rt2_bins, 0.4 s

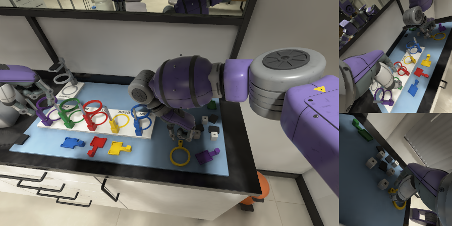R 392 -1 42, -21 -1 -98, 3 -100 0, 15, tips 15 26 124, 15 68 125, 7 44 74, -10 40 66. L 349 370 203, 0 0 -100, -84 55 0, 17, tips 15 -24 124, 15 -70 125, 7 -44 74, -10 -41 66. Base. Head 6 49. Camera 106 8 496, 65 7 -75, 10 -99 0

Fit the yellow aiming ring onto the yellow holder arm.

0 126 128 119 128 128 128 234 128 131 128 128 125 128 127 128 128 128 128 129 128 128 128 128 128 128 209 128 128 128 128 128 128 128 128 128 128 128 128 128 128 128 128 128
